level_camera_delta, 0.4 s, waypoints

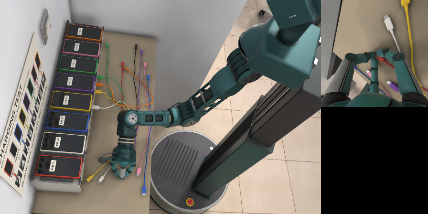R 47 1209 340, -2 90 -44, 2 44 90, 8, tips 0 -6 149, 13 7 153, -14 8 152. Base. Camera 1228, 15 87 47, 99 -17 0

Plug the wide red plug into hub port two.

R503500497500500500492t500500500i488493494m511493494 B500500500
